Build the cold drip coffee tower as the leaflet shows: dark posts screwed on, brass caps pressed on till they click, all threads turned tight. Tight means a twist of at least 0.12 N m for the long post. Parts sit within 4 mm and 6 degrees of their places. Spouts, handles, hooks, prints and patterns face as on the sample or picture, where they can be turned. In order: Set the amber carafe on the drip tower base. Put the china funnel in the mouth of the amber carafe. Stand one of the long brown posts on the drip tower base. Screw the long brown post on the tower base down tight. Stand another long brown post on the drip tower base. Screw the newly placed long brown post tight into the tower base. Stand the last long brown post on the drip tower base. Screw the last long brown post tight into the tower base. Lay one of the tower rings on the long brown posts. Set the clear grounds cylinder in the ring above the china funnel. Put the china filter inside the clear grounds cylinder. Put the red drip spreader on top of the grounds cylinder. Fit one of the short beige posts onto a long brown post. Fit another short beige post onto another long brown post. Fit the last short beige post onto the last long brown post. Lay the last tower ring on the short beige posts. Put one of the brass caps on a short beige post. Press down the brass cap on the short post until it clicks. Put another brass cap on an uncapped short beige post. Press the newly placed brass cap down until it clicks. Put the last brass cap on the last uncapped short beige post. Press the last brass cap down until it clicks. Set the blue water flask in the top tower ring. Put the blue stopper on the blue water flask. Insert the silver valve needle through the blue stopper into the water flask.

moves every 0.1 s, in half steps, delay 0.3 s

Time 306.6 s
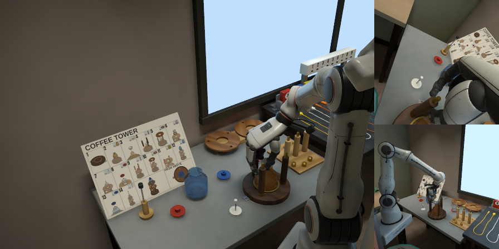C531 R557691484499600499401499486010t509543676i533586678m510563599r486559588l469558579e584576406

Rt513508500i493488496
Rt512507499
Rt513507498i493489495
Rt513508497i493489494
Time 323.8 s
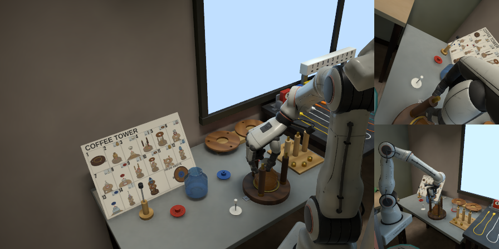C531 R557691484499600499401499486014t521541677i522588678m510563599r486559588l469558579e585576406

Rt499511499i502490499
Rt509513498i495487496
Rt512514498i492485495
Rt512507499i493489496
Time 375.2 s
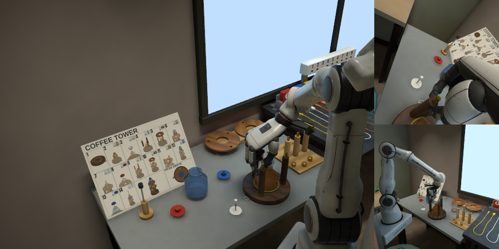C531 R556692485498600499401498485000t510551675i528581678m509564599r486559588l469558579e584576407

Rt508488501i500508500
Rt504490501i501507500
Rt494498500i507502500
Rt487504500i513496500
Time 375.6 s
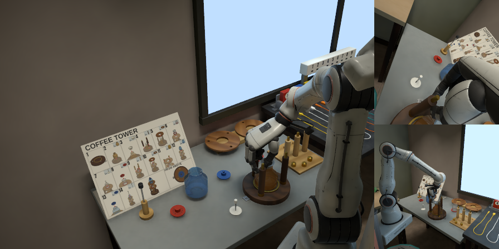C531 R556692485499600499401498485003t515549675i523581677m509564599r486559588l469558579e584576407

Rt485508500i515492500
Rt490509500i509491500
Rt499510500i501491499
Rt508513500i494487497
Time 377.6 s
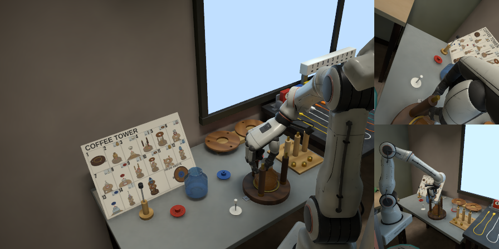C531 R557692485499600499401498485010t518543677i522584678m509564599r486559588l469558579e585576407

Rt486509500i512492500
Rt496510499i505491499
Rt506512499i497488497
Rt512514498i492485495
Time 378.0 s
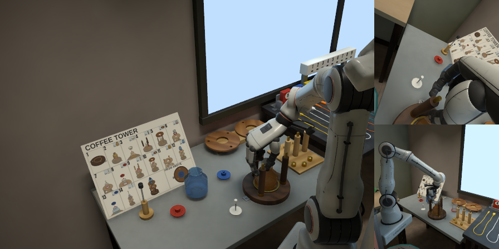C531 R557692484499600499401499486011t509542677i534585678m509564599r486559588l469558579e585576406

Rt513508500i493488496
hold
Rt513507499i494488496
Rt514508498i493488495
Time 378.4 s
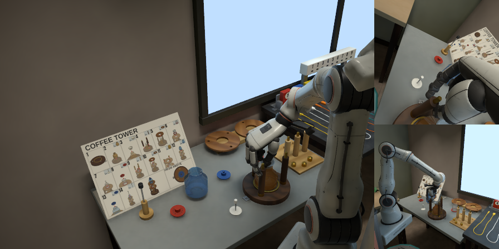C531 R557692484499600499401499486000t506553676i538577678m509564599r486559588l469558579e584576406

Rt514508497i492488494
Rt515509497i493487494
Rt515509497i494487494
Rt516510497
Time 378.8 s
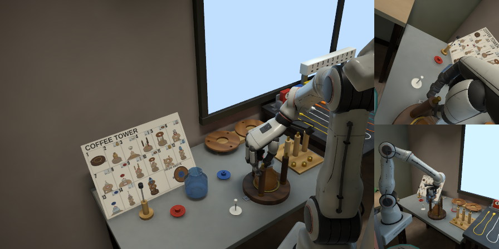C531 R556692484499600499401498485000t508552676i535580679m509564599r486559588l469558579e584576407

Ri497487495
Rt510493501i497503500
Rt509490501i499506500
Rt507489501i500507500
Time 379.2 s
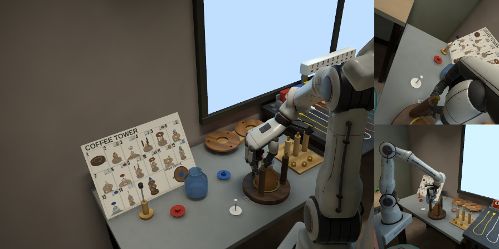C531 R556692485498600499401498485000t511551675i526581678m509564599r486559588l469558579e584576407

Rt500496500i503504500
Rt491500500i508500500
Rt485505500i513495500
Rt485508500i513492500
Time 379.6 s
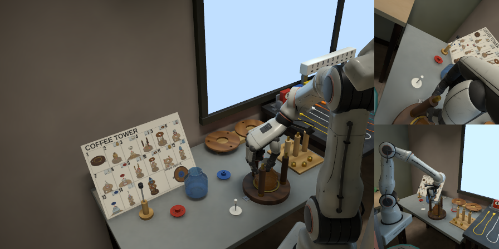C531 R557692484499600499401498485013t520541676i523586677m509564599r486559588l469558579e585576407

Rt492509500i508492500
Rt502511500i500490499
Rt510514499i494486496
Rt512514498i492484494
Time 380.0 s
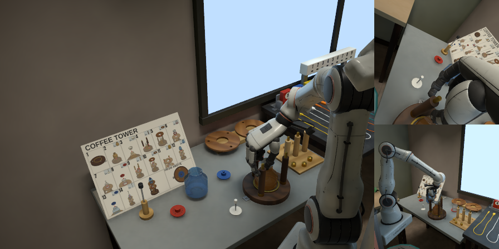C531 R557692484499600499401499486008t505544676i537583678m509564599r486559588l469558579e585576406

Rt512507500i493488496
Rt513507499
Rt514507498i494488495
Rt514507497i493488494
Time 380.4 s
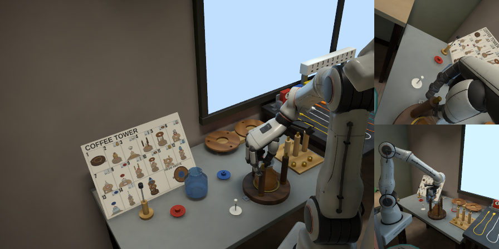C531 R557692484499600499401499486000t506553676i538577678m509564599r486559588l469558579e584576406

Rt515508497i493488494
Rt516509497i493487494
Rt516509497i495487494
Rt516510497i496486494
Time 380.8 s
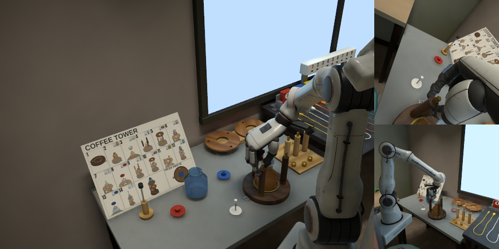C531 R556692484499600499401498485000t508552676i534580678m509564599r486559588l469558579e584576407

Ri499487495
Rt509491502i498504501
Rt508488502i500508501
R504498490t506489502
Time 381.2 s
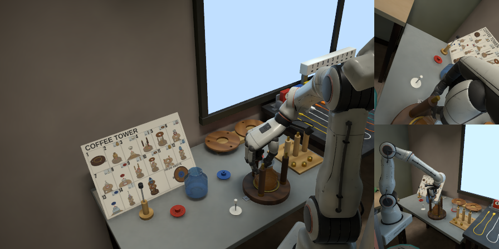C531 R556692485498600499401498485000t512551675i524580677m509564599r486559588l469558579e584576407

Rt496497500i506503500
Rt488503500i512498500
Rt485507500i515493500
Rt489509500i511491500
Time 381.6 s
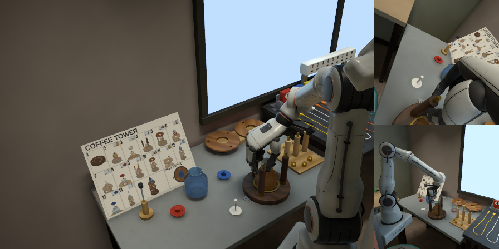C531 R557692484499600499401498485014t520541677i523587678m509564599r486559588l469558579e585576406

Rt497510500i502491499
Rt507512499i495488497
Rt512514498i492485495
Rt513508499i494488496
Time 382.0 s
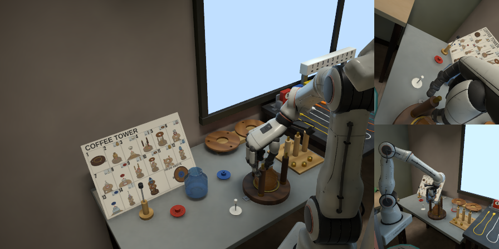C531 R557692484499600499401499486005t504546677i539581678m509564599r486559588l469558579e585576406

Ri494488495
Rt513507499i494488495
Rt514508498i493488494
Rt515508497i493488494
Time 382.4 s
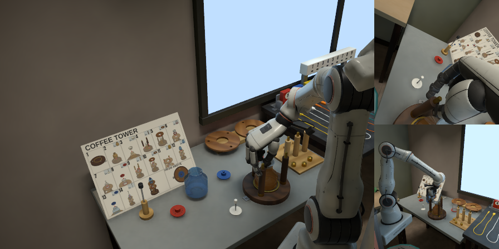C531 R557692484499600499401498485000t507552676i537578678m509564599r486559588l469558579e584576406

Rt516509497i493487494
Ri494487494
Rt516510497
Ri498487495
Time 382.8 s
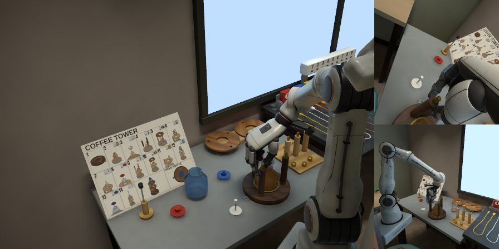C531 R556692485498600499401498485000t509551676i531581678m509564599r486559588l469558579e584576407

Rt509493501i497503500
Rt509490502i499506501
Rt507490501i500507500
Rt499496500i504503500
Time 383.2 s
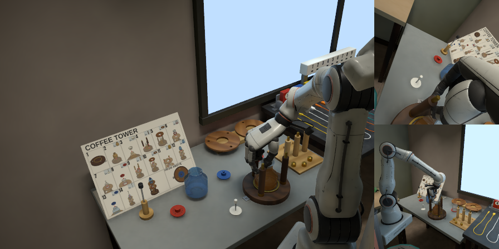C531 R556692485498600499401498485000t513551675i523581677m509564599r486559588l469558579e584576407

Rt490501500i509500500
Rt485506500i514495500
Rt486509500i513492500
Rt493509500i506491500
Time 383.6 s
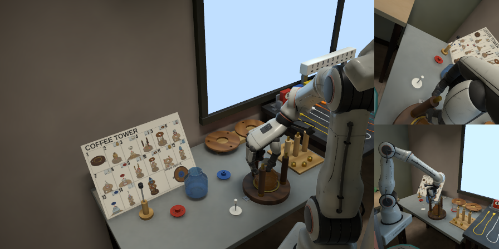C531 R557692484499600499401499486015t518540676i525587678m509564599r486559588l469558579e585576406

Rt503511499i498489498
Rt511514499i493485496
Rt512513498i492484495
Rt513507500i494488496
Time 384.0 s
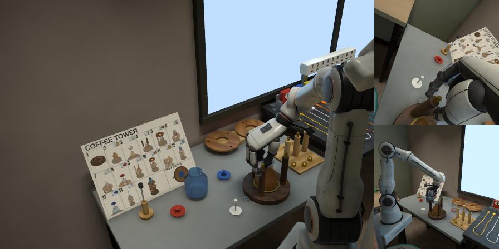C531 R557692484499600499401499486001t503549677i540579678m509564599r486559588l469558579e585576406

Rt513507499i494489495
Rt514507498i494489494
Rt514508497i493488494
Rt515508497i493488494
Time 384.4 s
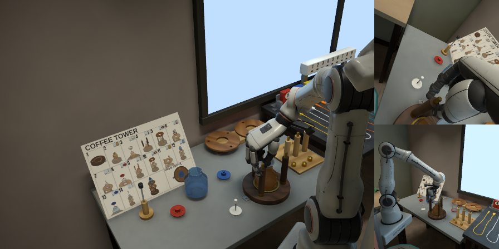C531 R557692484499600499401498485000t507553677i536578679m509564599r486559588l469558579e584576406

Rt516509497i494487494
Rt516510497i495487495
Rt516510497
hold
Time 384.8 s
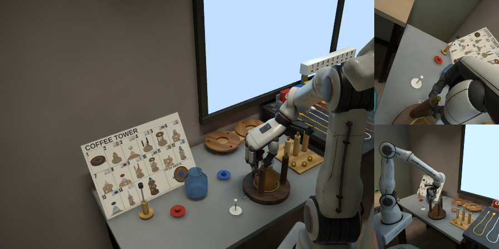C531 R556692485498600499401498485000t509551675i529581678m509564599r486559588l469558579e584576407

Rt509490502i498505500
Rt508487502i499508500
Rt505489501i501507500
Rt494498500i507502500
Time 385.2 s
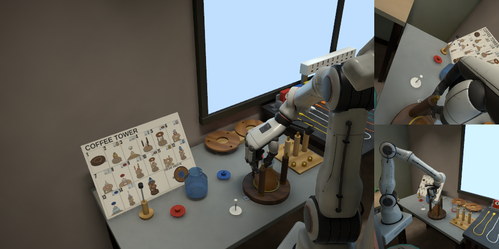C531 R556692486498600499401498485000t513552675i523581677m509564599r486559588l469558579e584576407

Rt487504500i513496500
Rt485508500i514492500
R500500500t490509500i509491500
Rt499510500i501491499
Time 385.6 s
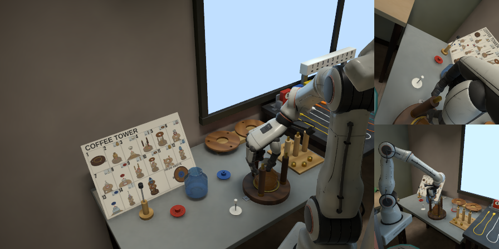C531 R557692484499600499401499486015t515540676i528588678m509564599r486559588l469558579e585576406

Rt509513499i495487497
Rt512514498i492484495
Rt513507499i494488496
Ri494488495
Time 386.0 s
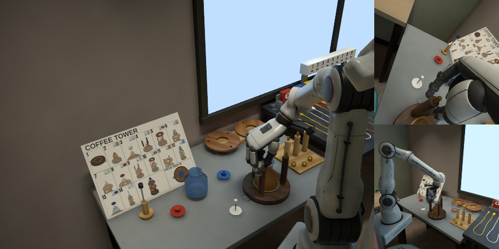C531 R557692484499600499401498486000t504551677i539578678m509564599r486559588l469558579e585576406

Rt514507499i494489495
Rt514508498i492488494
Rt515508497i493488494
Rt516509497i494487494
Rt516510497i495487495
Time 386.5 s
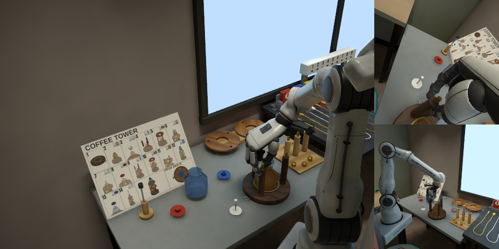C531 R556692484499600499401498485000t507552676i536579678m509564599r486559588l469558579e584576407

Rt516510497i495487495
hold
Rt509492501i498503500
Rt508488502i500507501
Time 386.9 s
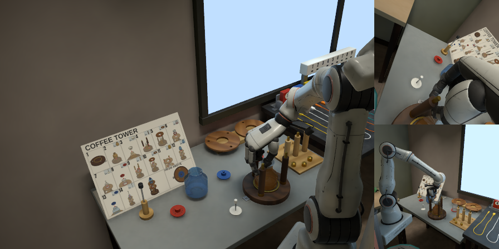C531 R556693485498600499401498485000t511551675i527581678m509564599r486559588l469558579e584576407

Ri500507500
Rt498496501i505503500
Rt489502500i511499500
Rt484507500i514494500
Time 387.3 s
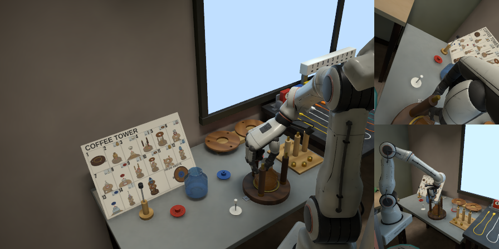C531 R557692485499600499401498485010t518543676i523585678m509564599r486559588l469558579e585576407

Rt486509500i512492500
Rt495509499i504491499
Rt506512499i497488498
Rt512514498i492485495
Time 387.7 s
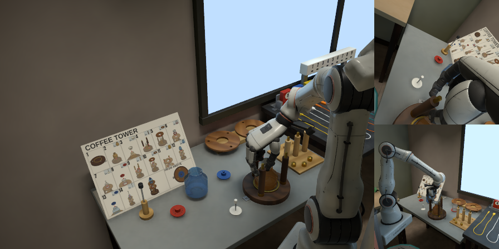C531 R557692484499600499401499486011t509542677i534585678m509564599r486559588l469558579e585576406

Rt513508500i493487496
Ri494488495
Rt513507499i494488495
Rt514508498
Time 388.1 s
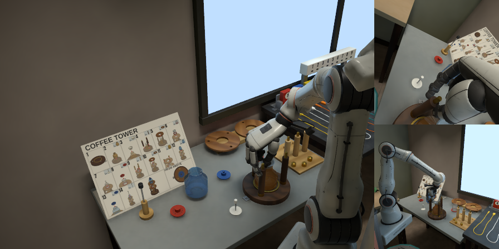C531 R557692484499600499401498486000t506553676i538578678m509564599r486559588l469558579e584576406

Rt514508497i493488494
Rt515509497i493487494
Rt516509497i493487494
Rt516510497
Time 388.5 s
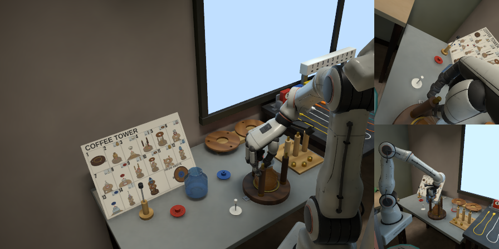C531 R556692484499600499401498485000t508552676i534579679m509564599r486559588l469558579e584576407

Rt516510497i498487495
Rt510493501i498503500
Rt509490501i499506500
Rt507489501i499507500
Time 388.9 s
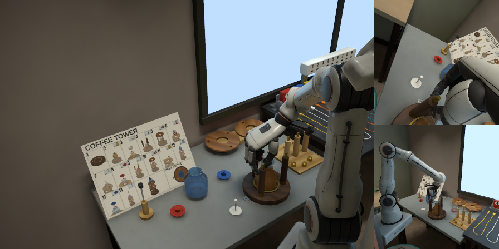C531 R556693485498600499401498485000t511551675i525581678m509564599r486559588l469558579e584576407

Rt500496500i503504500
Rt491500500i508500500
Rt486505500i514495500
Rt485509500i514492500
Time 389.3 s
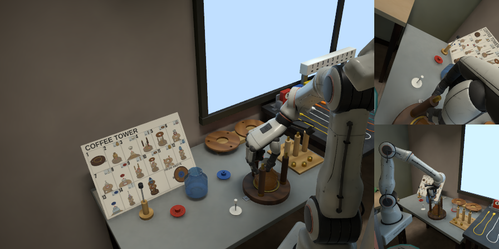C531 R557692484499600499401498485013t520541676i523586677m509564599r486559588l469558579e585576407

Rt492509500i508492500
Rt501511500i499490499
Rt510513499i493486496
Rt512513498i492484494
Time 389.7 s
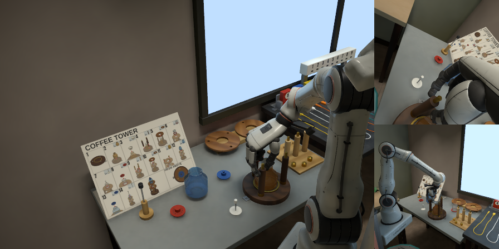C531 R557692484499600499401499486008t506544676i537583678m509564599r486559588l469558579e585576406

Rt513507500i494488496
Rt513507499i494488495
Rt514507499i493488495
Rt514508497i493488494
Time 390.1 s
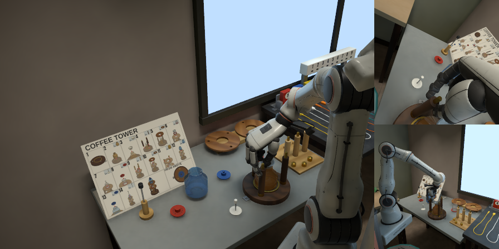C531 R557692484499600499401498485000t506553676i537578678m509564599r486559588l469558579e584576406

Rt515508497i493488494
Rt516509497i494487494
Rt516509497i495487494
Rt516510497i496486495
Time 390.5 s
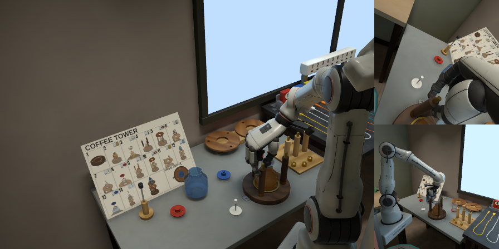C531 R556692485498600499401498485000t508552676i532580678m509564599r486559588l469558579e584576407

Ri498487495
Rt509491502i498504501
Rt508488502i500508501
Rt506489501i501507500
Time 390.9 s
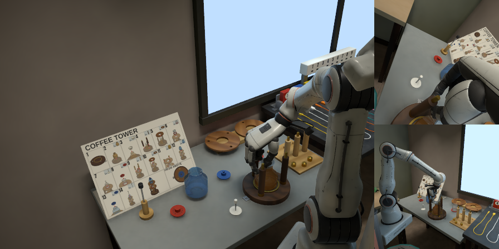C531 R556693485498600499401498485000t512552675i523580677m509564599r486559588l469558579e584576407

Rt496497500i506502500
Rt488503500i512498500
Rt484507500i514493500
Rt489509500i511492500
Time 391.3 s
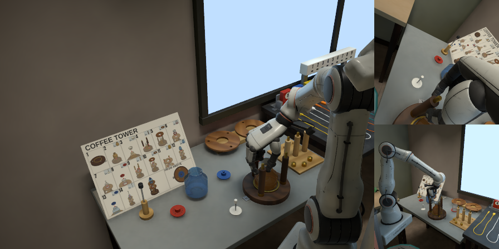C531 R557692484499600499401498485015t520540676i524587678m509564599r486559588l469558579e585576406

Rt498510500i503491499
Rt507512499i495488497
Rt512514498i492484495
Rt512508500i493488496
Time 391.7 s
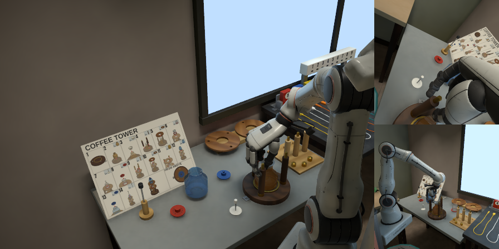C531 R557692484499600499401499486004t503547676i540580678m509564599r486559588l469558579e585576406

Rt513507499
Ri494488495
Rt513507498i494488495
Rt514508497i493488494
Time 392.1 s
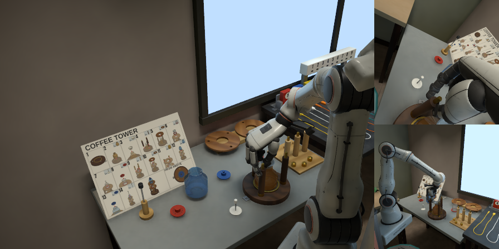C531 R557692484499600499401498485000t507552677i536578678m509564599r486559588l469558579e584576406

Rt515509497i493488494
Rt516510497i494487494
Rt516510497i496486495
hold
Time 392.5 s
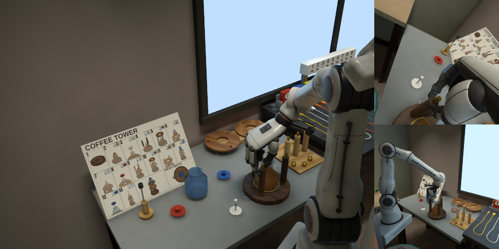C531 R556692485498600499401498485000t509551676i531581678m509564599r486559588l469558579e584576407

Rt509493501i497503500
Rt508490502i499506500
Rt507490501i500507500
Rt499496500i504503500
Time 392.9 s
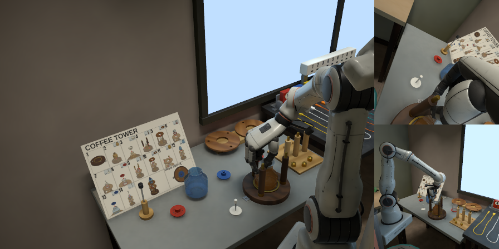C531 R556692485498600499401498485000t513551675i523581678m509564599r486559588l469558579e584576407

Rt490501500i509500500
Rt485506500i514495500
Rt486509500i513492500
Rt493509500i506491500
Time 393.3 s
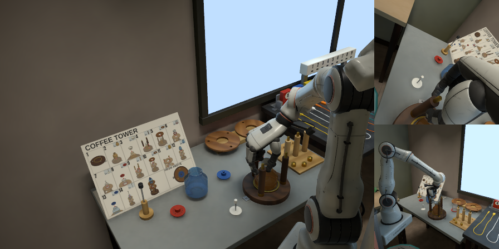C531 R557692484499600499401499486015t518540676i525587678m509564599r486559588l469558579e585576406

Rt503511500i498489498
Rt511514498i493485495
Rt512513498i492484494
Rt513507499i494488496
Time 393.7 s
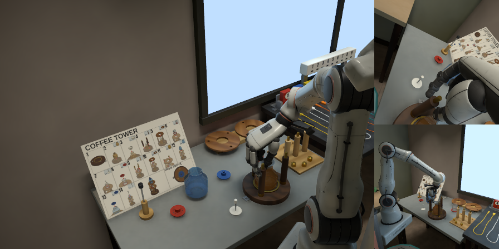C531 R557692484499600499401499486001t503549677i540579678m509564599r486559588l469558579e585576406

Ri494488495
Rt514507498i493488494
Rt515508497i493488494
Rt515508497i493488494
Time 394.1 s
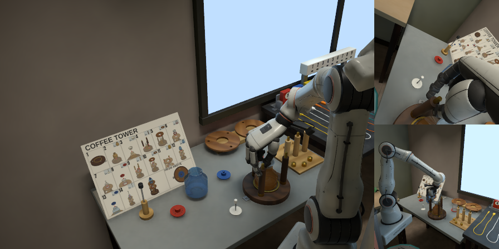C531 R557692484499600499401498485000t507553676i537578679m509564599r486559588l469558579e584576406

Rt516509497i494487494
Rt516510497i495487495
Rt516510497i497486495
Ri499487495
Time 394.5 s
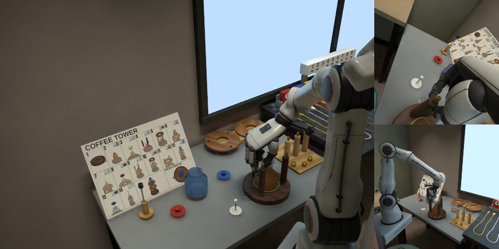C531 R556693485498600499401498485000t509551675i529581678m509564599r486559588l469558579e584576407

Rt509490502i499505500
R504498490t508487502i500508501
Rt505490502i502507501
Rt494498500i507502500
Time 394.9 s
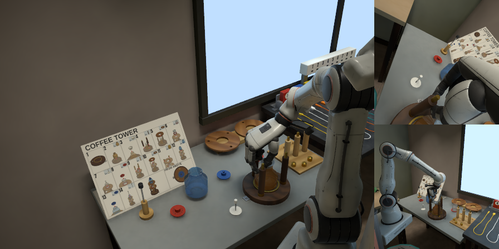C531 R556693486498600499401498485000t513551675i523580677m509564599r486559588l469558579e584576407

Rt486504500i512496500
Rt485508500i514492500
Rt490509500i509491500
Rt500510499i501490498
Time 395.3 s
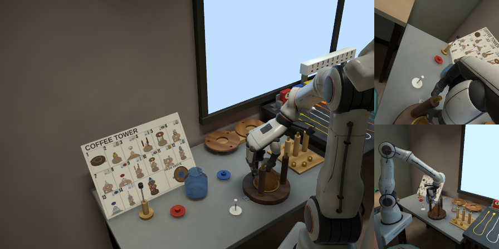C531 R557692484499600499401498486014t515540677i528587678m509564599r486559588l469558579e585576406

Rt508513498i494487496
Rt512514498i492485495
Rt513507500i494488496
Ri494489496
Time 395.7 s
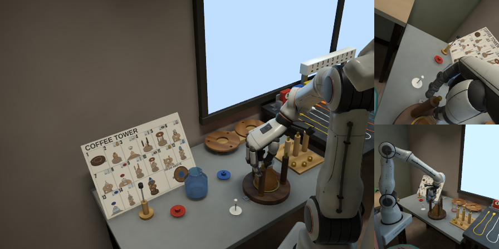C531 R557692484499600499401499486000t505551676i539578678m509564599r486559588l469558579e585576406

Rt514507499i494489495
Rt514508498i493488495
Rt515509497i493488494
Rt516509497i494487494
Rt516510497i495487494
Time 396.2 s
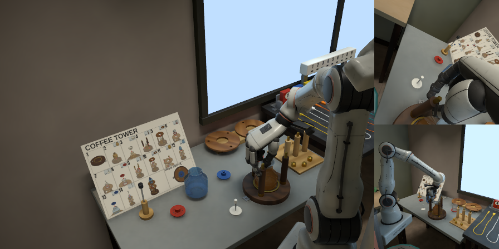C531 R556692484499600499401498485000t507552677i535579679m509564599r486559588l469558579e584576407

Rt516510497i496486495
hold
Rt509492501i497503500
Rt508489501i499507500
